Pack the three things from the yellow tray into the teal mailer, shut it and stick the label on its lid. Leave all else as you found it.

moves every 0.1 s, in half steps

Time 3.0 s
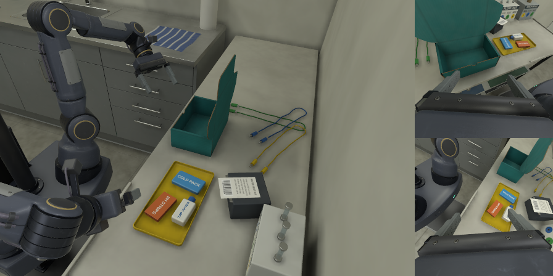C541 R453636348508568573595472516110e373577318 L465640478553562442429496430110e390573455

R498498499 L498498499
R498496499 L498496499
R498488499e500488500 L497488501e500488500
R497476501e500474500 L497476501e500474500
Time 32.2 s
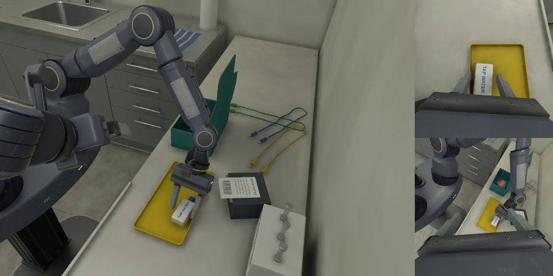C541 R453591348508568573595472516110e373531318 L491674366477586454410500543058e467564429

L497498501501500498497
hold
hold
L499500502
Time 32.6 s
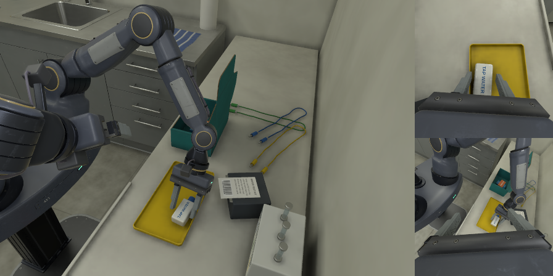C541 R453591348508568573595472516110e373531318 L491674366478586454410500543055e467564429

L499500502498500499497
hold
L497498501500500500497
hold
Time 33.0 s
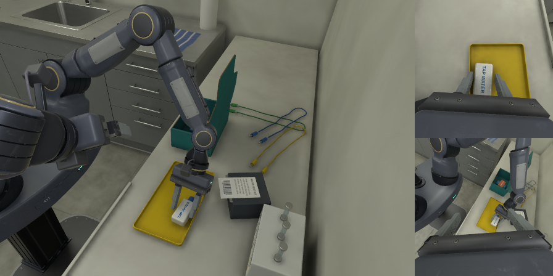C541 R453591348508568573595472516110e373531318 L491674366478586454410500543049e467564429

L499498502500500500497
L499498502
L499498502500500500497
hold
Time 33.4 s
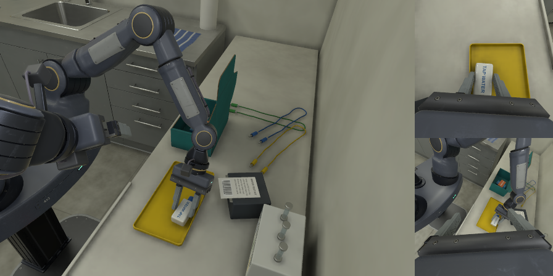C541 R453591348508568573595472516110e373531318 L491674366478586454410500543043e467564429

L497498501500500500497
hold
L498498499500500500497
hold
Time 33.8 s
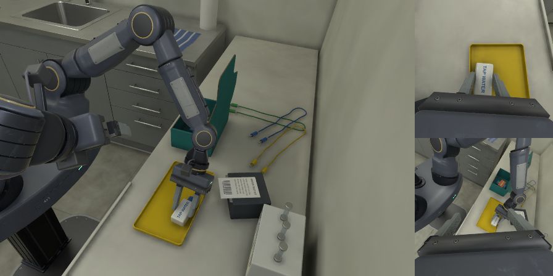C541 R453591348508568573595472516110e373531318 L491674366478586454410500543041e467564429

L499500502
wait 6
L498500504
hold
hold
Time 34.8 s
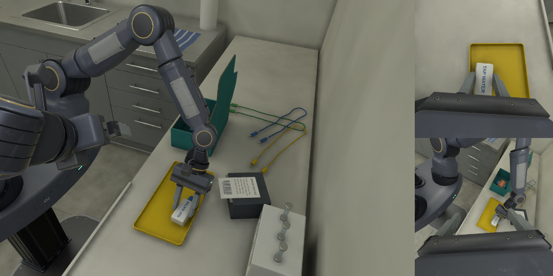C541 R453591348508568573595472516110e373531318 L491674366478586454410500543041e467564429

hold
L497480501
L496460503e486478513
L491448513499494497500
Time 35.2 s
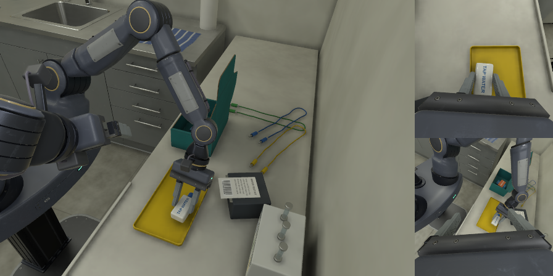C541 R453591348508568573595472516110e373531318 L491670367478586454410500544041e466562430

L483448532498488495500
L471454557498484495500
L463466580500482496500
L464468594499480497500
